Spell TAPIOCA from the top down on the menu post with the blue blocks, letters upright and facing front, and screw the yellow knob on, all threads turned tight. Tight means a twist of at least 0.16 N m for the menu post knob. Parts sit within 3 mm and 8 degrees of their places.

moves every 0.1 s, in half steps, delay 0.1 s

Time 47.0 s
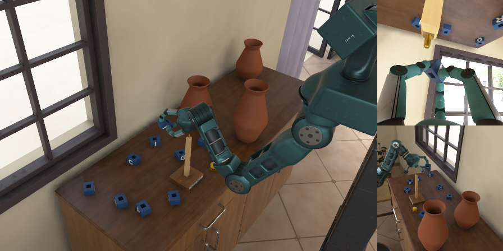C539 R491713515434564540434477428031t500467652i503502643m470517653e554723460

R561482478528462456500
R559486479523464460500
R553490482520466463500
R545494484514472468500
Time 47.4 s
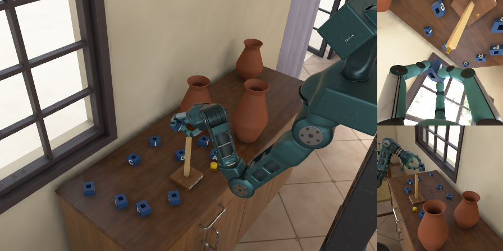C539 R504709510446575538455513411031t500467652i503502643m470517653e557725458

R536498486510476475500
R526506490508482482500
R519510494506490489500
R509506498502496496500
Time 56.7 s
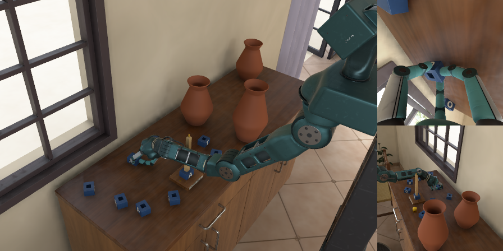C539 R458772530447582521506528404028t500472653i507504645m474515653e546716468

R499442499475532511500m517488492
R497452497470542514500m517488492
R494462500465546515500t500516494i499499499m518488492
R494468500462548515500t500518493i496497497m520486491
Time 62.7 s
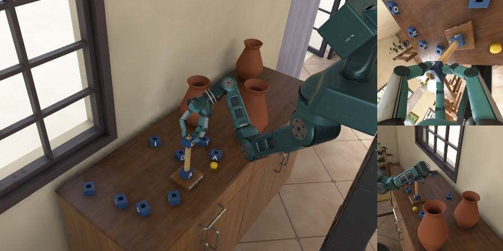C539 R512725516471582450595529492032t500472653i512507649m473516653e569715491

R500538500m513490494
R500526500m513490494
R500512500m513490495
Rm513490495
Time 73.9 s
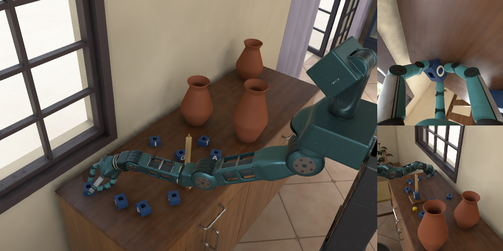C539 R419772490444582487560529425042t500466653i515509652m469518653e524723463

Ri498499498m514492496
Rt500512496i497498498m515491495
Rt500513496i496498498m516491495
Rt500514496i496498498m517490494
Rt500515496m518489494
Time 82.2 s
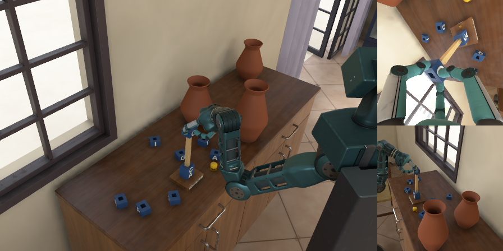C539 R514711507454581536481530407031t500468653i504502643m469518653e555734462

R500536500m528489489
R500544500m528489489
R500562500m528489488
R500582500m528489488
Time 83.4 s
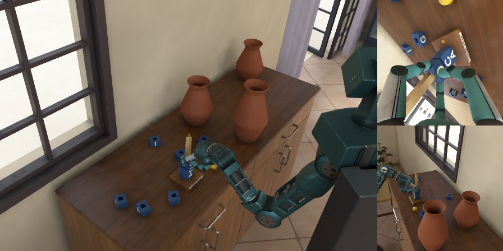C539 R514752507454581536480531407031t500468653i504502643m470518653e583754450

Rt499520493m529490489
R500500500t499520493m529490489
Rt499517494m524490491
Rt500507498m511496497
Rt500499500m500500501
Rt500499500i501501500m499500500
Rt500499500i502501501m499501500
Rt500499500i503502501m499501500
Rt500496499i506503501m497502499
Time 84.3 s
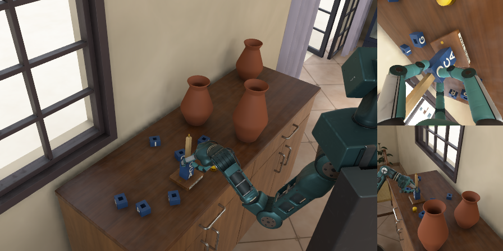C539 R514753507453581536480530407035t500465653i505503643m467519653e583755450

Rt500490499i520511506m492505499
Rt500492499i524514507m494504499
Rt500498500i521512506m497501500
Ri513508503m502499500
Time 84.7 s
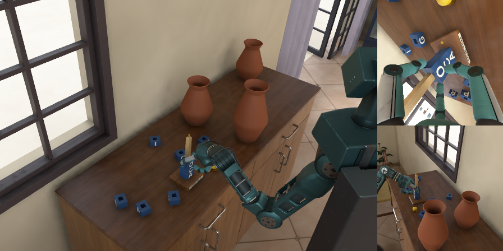C539 R514753507454581536480531407058t500457652i521512649m461522652e583755449

Ri507504502m504498500
R500498500i504502501
R506492496
R512482490
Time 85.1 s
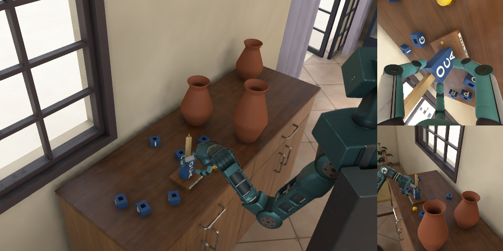C539 R514753507454581536480531407065t500459652i534520652m464521652e583755450

R510470474500496500500
R503460456500492498500t500501500i499499500m501499500
R481464438498486496500t500503499i496498499m504498499
R457474423498480494500t500501500i499500500m501500500
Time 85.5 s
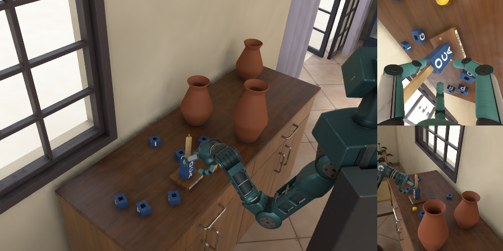C539 R516746501453581535483531406065t500459652i535520652m464521652e582754449

R439482419498476492500t500504499i495497499m506497499
R429486423498474492500t500500501i501501501m500500501
R423490429498472494500
R419492433496470496500t500499501
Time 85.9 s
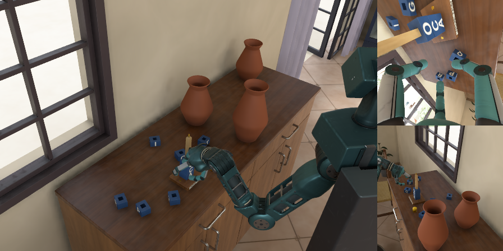C539 R504742484452584526501530405057t500462652i531518652m468518652e572750445

R417492437496468496500
R415492441498468498500
R413494443498468500500
R411494445496466500500
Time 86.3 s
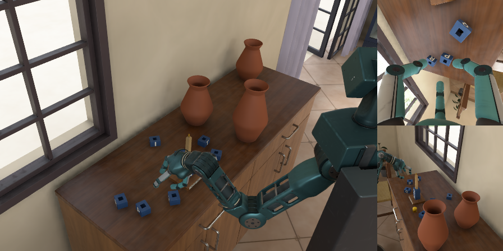C539 R486740470451586513524528407061t500461653i533519653m467519653e563745441

R409494447496466502500
R409494451496466504500
R409494451498466504500
R409494451498468506500
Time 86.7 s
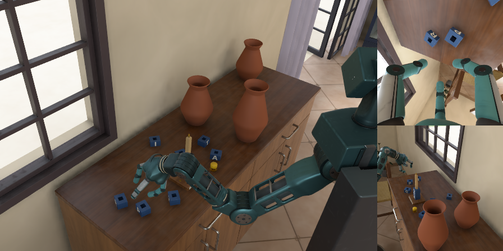C539 R466739457449586498547526416061t500461653i534519653m467519653e553737440

R411494453496468506500
R417494457496470508500
R428496465498476508500
R442498471498480508500
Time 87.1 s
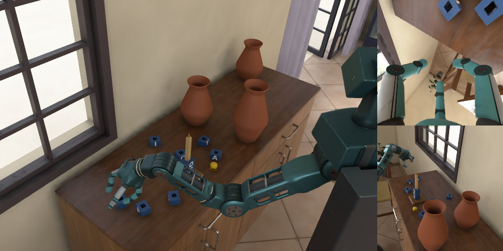C539 R446738446449584484565526429061t500461653i534519653m467519653e544727440

R458496479498484506500
R472496488500490504500
R484498494500496504500
hold
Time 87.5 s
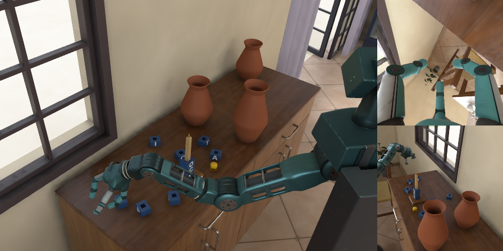C539 R436737441448583477572528437061t500461653i534519653m467519653e540720440

hold
hold
B500500498
B500500490
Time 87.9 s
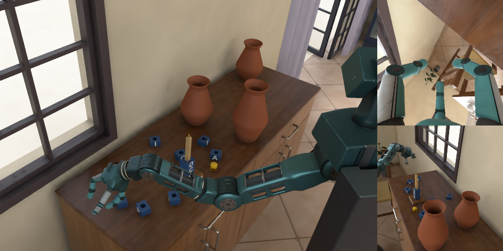C539 R435737441447582477572529437061t500461653i534519653m467519653e540720440

B500500476
R502500504 B500500461
B500500448
R502500504 B500500439
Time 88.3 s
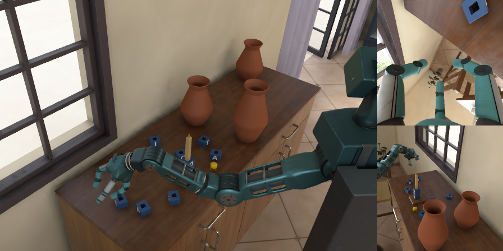C539 R438737456446582482566529431061t500461653i534519653m467519653e541720445

B500500433
R500500502 B500500429
B500500427
B500500428
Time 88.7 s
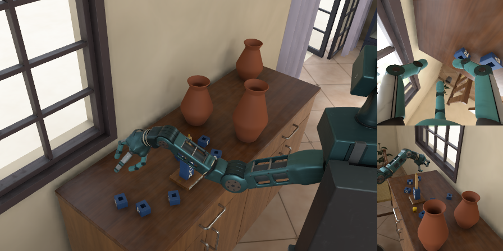C539 R450738492443582493551529419061t500461653i534519653m467519653e549720459

B500500433
B500500440
B500500450
B500500462
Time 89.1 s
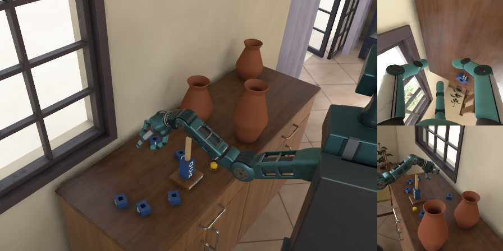C539 R468737523443582505534529410061t500461653i534519653m467519653e559720472

R498500496 B500500476
B501500490
R497500495 B506500501
B518500507
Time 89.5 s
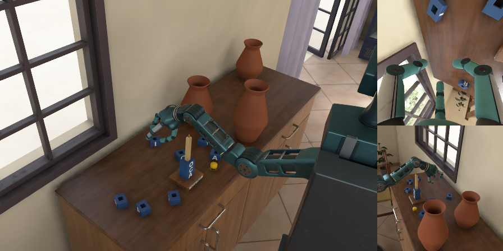C539 R475737532443582508528529408061t500461653i534519653m467519653e563720477

B532500512
B544501515
B552501518
B558501519
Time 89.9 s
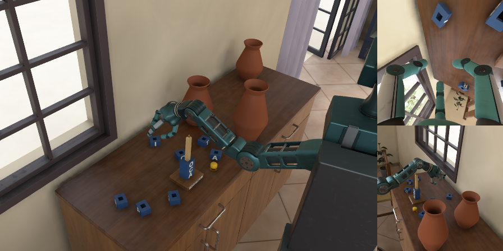C539 R476737540443582506532529410061t500461653i534519653m467519653e566720486

B561501520
B560501520
B555501518
B548501516
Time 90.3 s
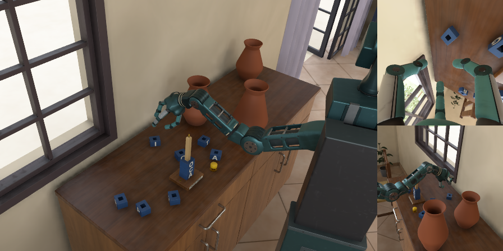C539 R479737556443582503537529412061t500461653i534519653m467519653e572720507

B537501512
B525500508
B511500503
hold
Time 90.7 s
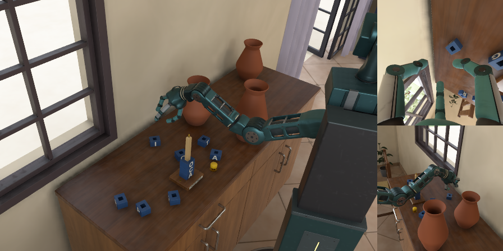C539 R480738566442582500540528413061t500461653i534519653m467519653e575720521

R499498494
hold
hold
hold
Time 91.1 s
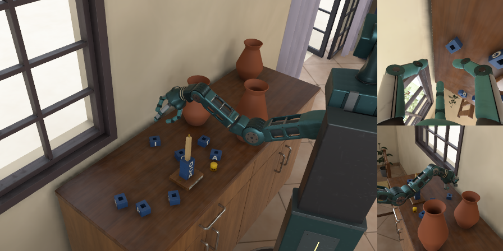C539 R480737564443582501540529413061t500461653i534519653m467519653e575720521

E504499
E519497
E545494
E576489
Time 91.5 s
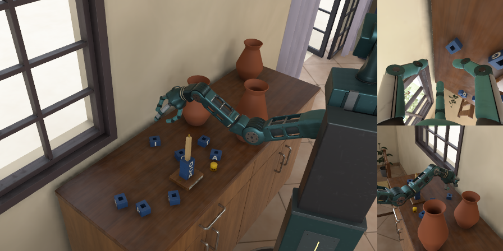C539 R480737565443582501540529413061t500461653i534519653m467519653e575720522

E606485
E631481
E649478
E659477
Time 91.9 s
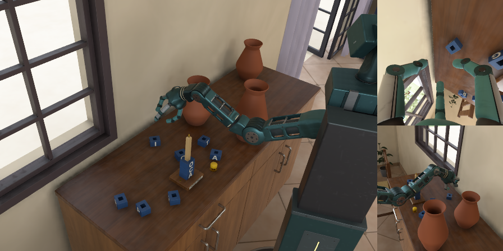C539 R480738565443582501540529413061t500461653i534519653m467519653e575720522

E661477
E654478
E639480
E617483
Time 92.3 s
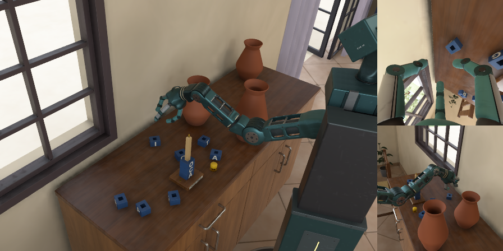C539 R480737565443582501540529413061t500461653i534519653m467519653e575720522

E589487
E556491
hold
hold
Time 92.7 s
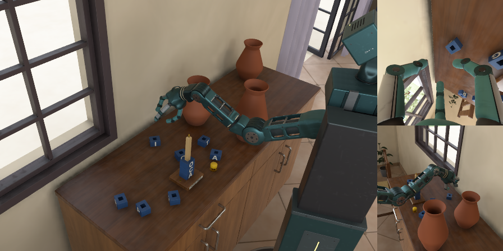C539 R480737565443582501540529413061t500461653i534519653m467519653e575720522

hold
hold
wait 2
R499520498
R497542497
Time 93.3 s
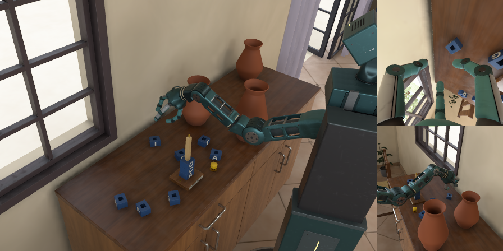C539 R480737565443582501540529413061t500461653i534519653m467519653e575720522

R494562496500498500500
R494568496
R497566497
R499556498
